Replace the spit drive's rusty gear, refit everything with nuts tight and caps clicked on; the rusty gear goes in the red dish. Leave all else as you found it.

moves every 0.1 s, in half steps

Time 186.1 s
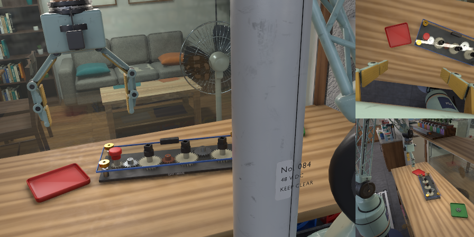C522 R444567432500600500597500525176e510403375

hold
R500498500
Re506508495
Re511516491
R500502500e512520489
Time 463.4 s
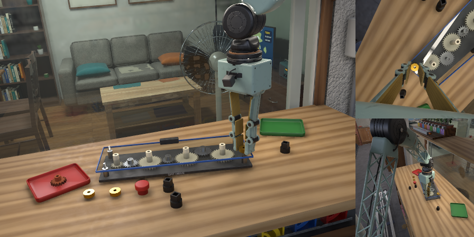C522 R540606463500600500438500579026e613443411

R500500500500528500500
R500500500500528500500
R500500500500528500500
R500500500500528500500
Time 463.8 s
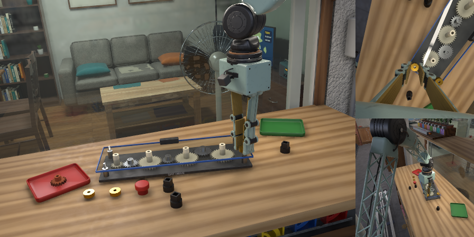C522 R540606463500600500456500590026e613443411

R500500500500528500500
R500500500500534500500
R500500500500554500500
R500500500500574500500
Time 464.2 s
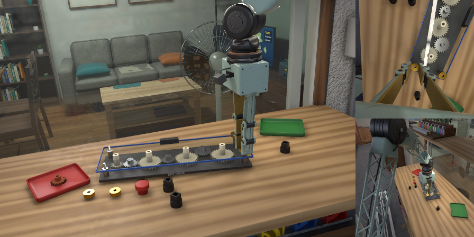C522 R540606463500600500483500599026e613443411

R500500500500582500500
R500500500500584500500
R500500500500582500500
R500500500500566500500
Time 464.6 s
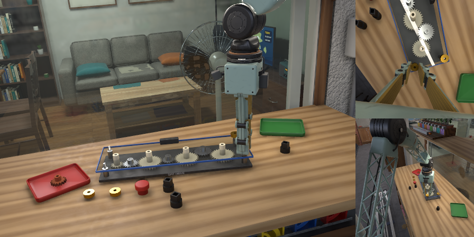C522 R540606463500600500543500590026e613443411

R500500500500544500500
R500500500500530500500
R500500500498526499500
R500500500500526500500
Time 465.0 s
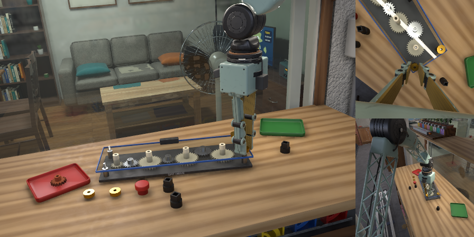C522 R540606463500600500566500575026e612443411

R501500498500528500500
R501500498500528500500
R500500500500528500500
R500500500500542500500
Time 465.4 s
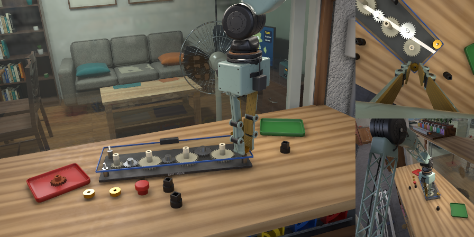C522 R540606463500600500580500560026e612443411

R500500500500564500500
R501500498500578500500
R500500500500582500500
R500500500500584500500
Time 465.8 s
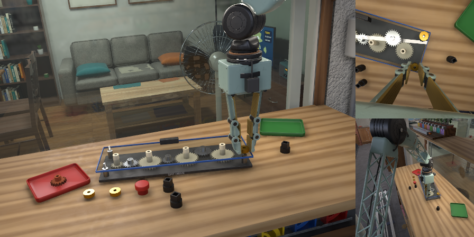C522 R540606463500600500599500512026e612443411

R500500500500584500500
R500500500500584500500
R500500500500584500500
R498500499500572500500
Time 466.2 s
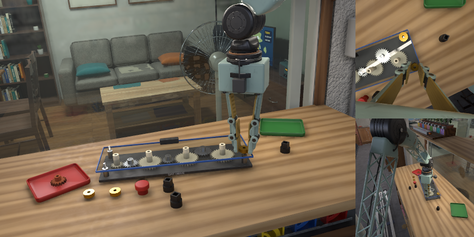C522 R540606463500600500588500452026e612443411

R498500499500548500500
R500500500500532500500
R500500500500528500500
R500500500500528500500
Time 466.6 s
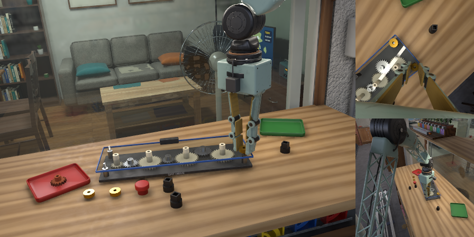C522 R540606463500600500569500428026e612444411

R498500499500526500500
R498500499500526500500
R498500499500528500500
R500500500500536500500
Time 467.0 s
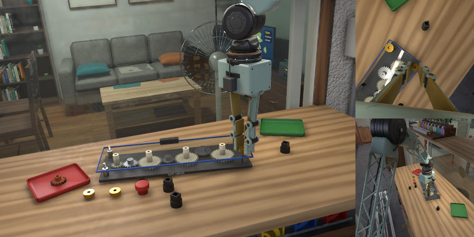C522 R540606463500600500553500415026e612444411

R500500500500556500500
R500500500500576500500
R498500499500582500500
R498500499500584500500
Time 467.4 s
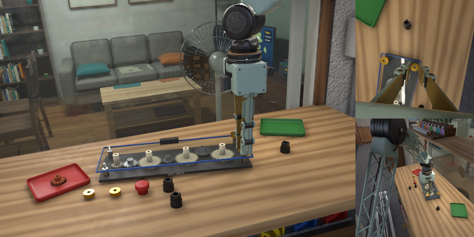C522 R540606463500600500506500400026e612444411

R498500499500580500510
R500500500500552500500
R500500500500520500500
hold
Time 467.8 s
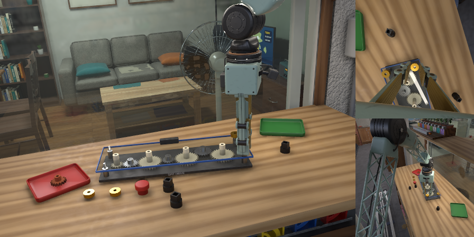C522 R540606463500600500467500405037e612444411

hold
hold
R500500500500496500500
R500500500500470500500
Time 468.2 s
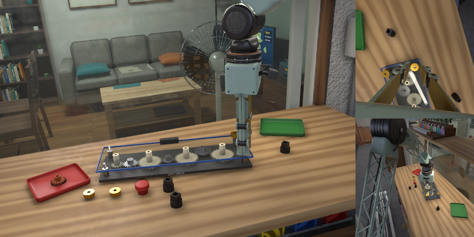C522 R540606463500600500471500404037e612444411

R500500500500438500500
R500500500500420500500
R500500500500414500500
R500500500500416500500
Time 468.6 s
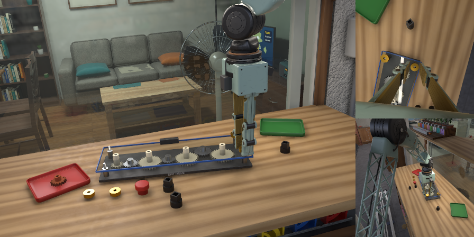C522 R540606463500600500528500404037e612444411

R500500500500416500500
R500500500500416500500
R500500500500416500500
R500500500500416500500
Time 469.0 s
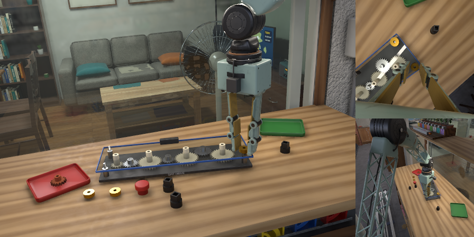C522 R540606463500600500579500439037e612443411

R500500500500418500500
R500500500500418500500
R500500500500416500500
R500500500500416500500
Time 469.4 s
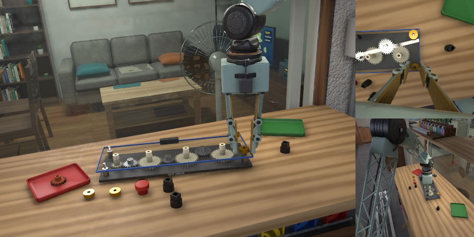C522 R540606463500600500600500496037e612443411

R500500500500416500500
R500500500500416500500
R500500500500416500500
R500500500500418500500
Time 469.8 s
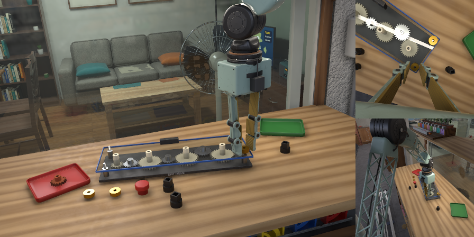C522 R540606463500600500584500555037e613443411

R500500500500418500500
R500500500500420500500
R500500500500438500500
R500500500501460498500
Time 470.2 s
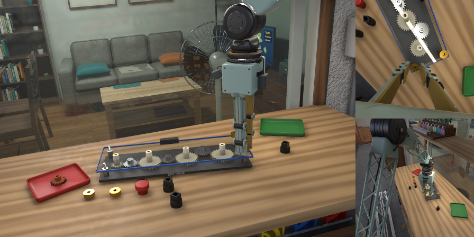C522 R540606463500600500546500589037e613443411

R500500500501472498500
R500500500500474500500
R500500500500474500500
R500500500500474500500
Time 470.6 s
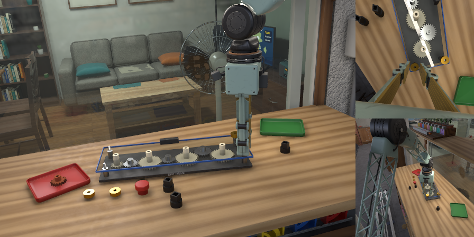C522 R540606463500600500528500596037e612444411

R500500500500472500500
R500500500500472500500
R500500500500454500500
R500500500500432500500
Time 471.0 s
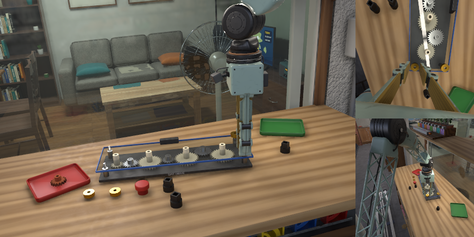C522 R540606463500600500498500600037e612444411

R500500500500420500500
R500500500500416500500
R500500500500416500500
R500500500500416500500
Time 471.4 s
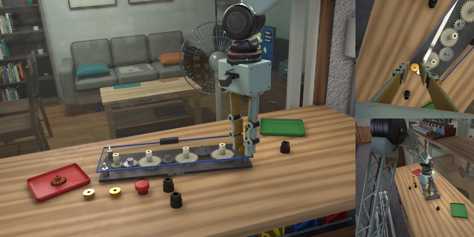C522 R540606463500600500441500581037e612444411

R500500500500418500500
R500500500500418500500
R500500500500416500500
R500500500500416500500
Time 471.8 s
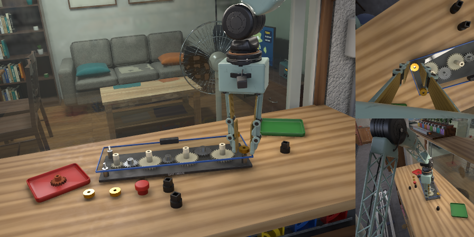C522 R540606463500600500405500532037e612444411

R500500500500422500500
R500500500500450500500
hold
hold
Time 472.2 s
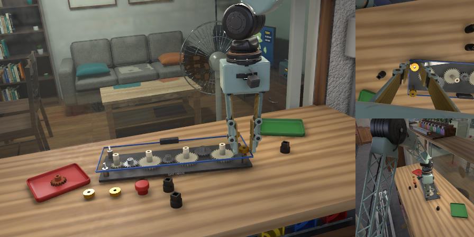C522 R540606463500600500400500502037e612444411

R500500500500502500463
hold
hold
hold
hold
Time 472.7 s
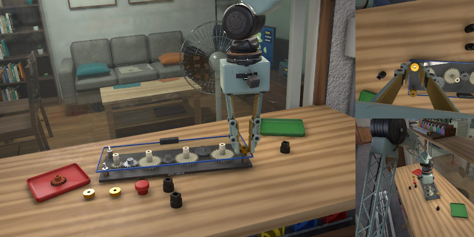C522 R540606463500600500400500502029e612444411

hold
hold
hold
R500500500500534500500
R500500500500568500500
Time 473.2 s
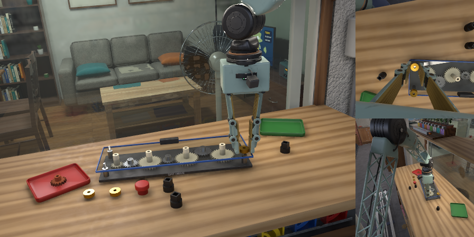C522 R540606463500600500401500512028e612444411

R500500500500584500500
R500500500500584500500
R500500500500584500500
R500500500500584500500
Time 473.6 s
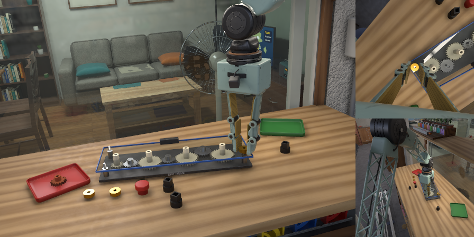C522 R540606463500600500426500567028e612444411

R500500500500584500500
R500500500500582500500
R500500500500582500500
R500500500500584500500
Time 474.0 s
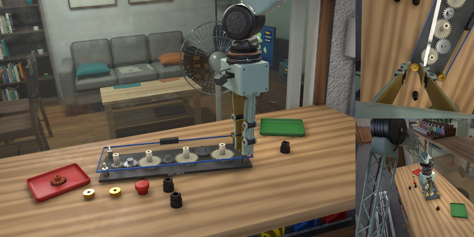C522 R540606463500600500478500598028e612444411

R500500500500584500500
R500500500500584500500
R500500500500584500500
R500500500500572500500
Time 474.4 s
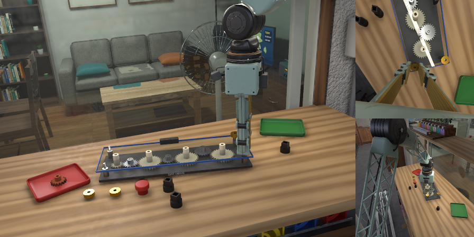C522 R540606463500600500539500592028e612444411

R500500500500550500500
R500500500500532500500
R500500500500528500500
R500500500500528500500
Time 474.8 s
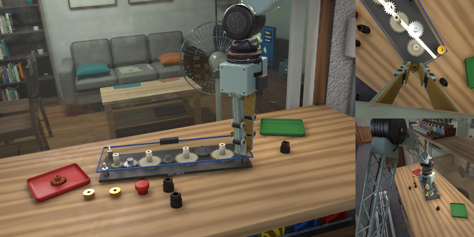C522 R540606463500600500565500576028e612444411

R500500500500526500500
R500500500500526500500
R500500500500528500500
R500500500500536500500
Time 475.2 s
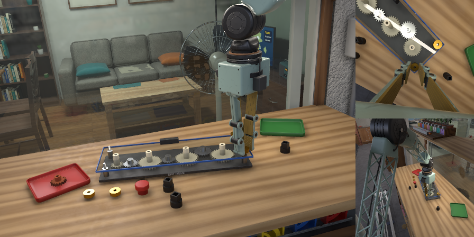C522 R540606463500600500579500562028e612444411

R500500500500556500500
R500500500500576500500
R500500500500584500500
R500500500500584500500
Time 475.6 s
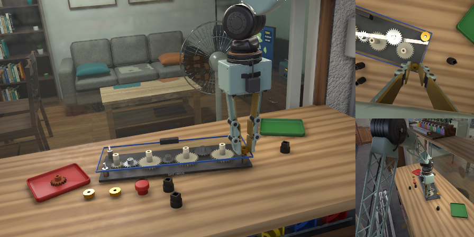C522 R540606463500600500599500516028e612444411

R500500500500582500500
R500500500500584500500
R500500500500584500500
R500500500500584500500
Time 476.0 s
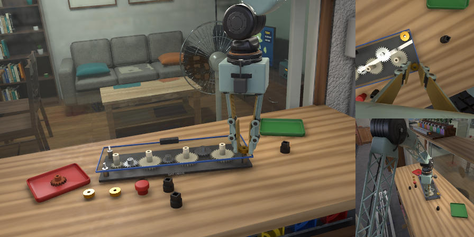C522 R540606463500600500590500456028e612444411

R500500500500584500500
R498500499500584500500
R498500499500582500500
R500500500500582500500
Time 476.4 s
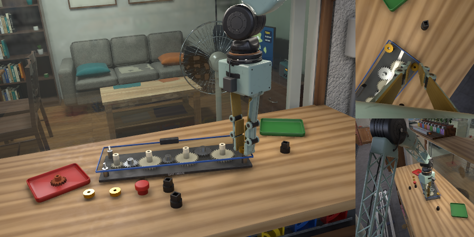C522 R540606463500600500547500412028e612443411

R500500500500584500500
R500500500500584500500
R500500500500584500500
R500500500500576500510
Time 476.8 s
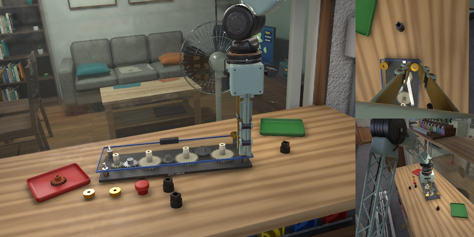C522 R540606463500600500487500401028e612444411

R500500500500546500508
hold
hold
R500500500500492500500
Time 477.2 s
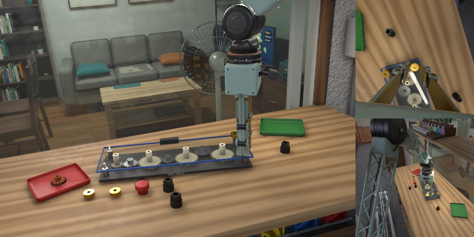C522 R540606463500600500468500405037e612444411

R500500500500462500500
R500500500500432500500
R500500500500418500500
R500500500500416500500
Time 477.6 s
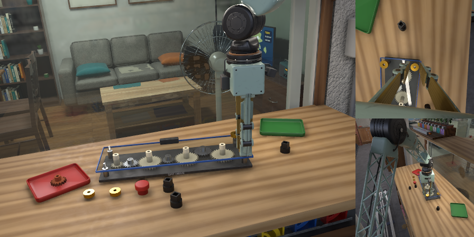C522 R540606463500600500508500400036e612444411

R500500500500416500500
R500500500500416500500
R500500500500416500500
R500500500500416500500
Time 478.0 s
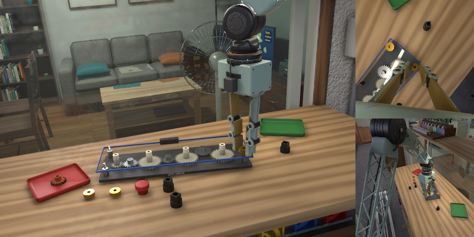C522 R540606463500600500565500424036e612443411

R500500500498416499500
R500500500498418499500
R500500500500416500500
R500500500500416500500
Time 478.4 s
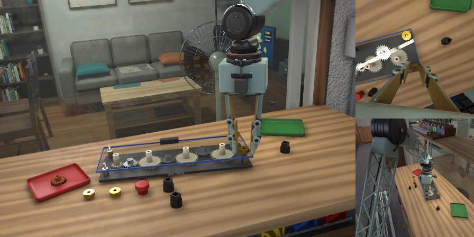C522 R540606463500600500597500476036e612444411

R500500500500416500500
R500500500500416500500
R501498498500416500500
R500500500500416500500
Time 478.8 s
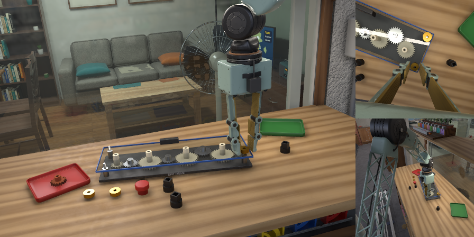C522 R540606463500600500593500537036e612444411

R500502500500418500500
R500500500500418500500
R500500500500416500500
R500500500500416500500
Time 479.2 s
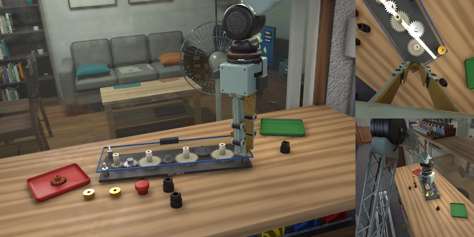C522 R540606463500600500555500584036e612444411

R500500500500416500500
R500500500500416500500
R500500500500418500500
R500500500500418500500
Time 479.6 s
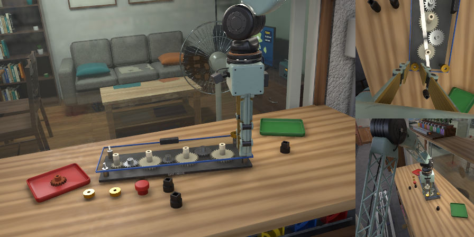C522 R540606463500600500496500600036e612444411

R500500500500416500500
R500500500500416500500
R500500500500416500500
R500500500500416500500
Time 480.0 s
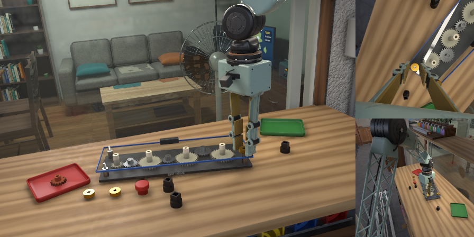C522 R540606463500600500439500579036e612444411

R500500500500416500500
R500500500500418500500
R500500500500416500500
R500500500500416500500
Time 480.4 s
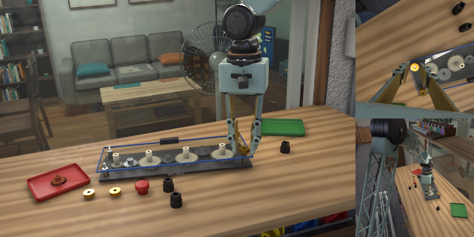C522 R540606463500600500404500528036e612444411

R500500500500418500500
R500500500500418500500
R500500500500422500500
R500500500500450500500
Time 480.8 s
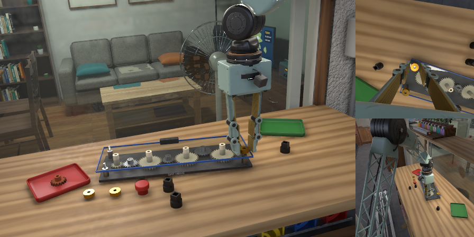C522 R540606463500600500405500469036e612444411

hold
hold
R500500500500502500463
hold
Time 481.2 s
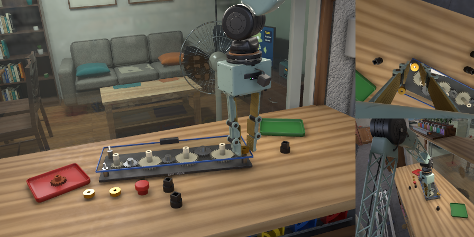C522 R540606463500600500408500461036e612444411

hold
hold
hold
hold
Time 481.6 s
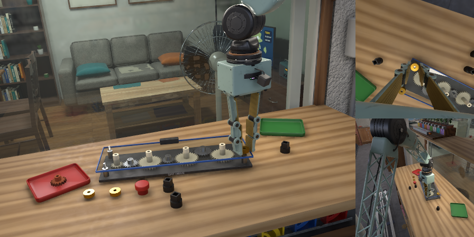C522 R540606463500600500408500462028e612444411

hold
hold
R500500500500534500500
R500500500500568500500
R500500500500582500500
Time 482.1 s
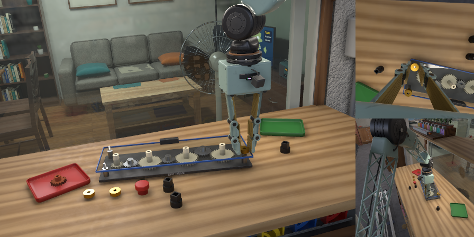C522 R540606463500600500400500493028e612444411

R500500500500582500500
R500500500500584500500
R500500500500584500500
R500500500500584500500
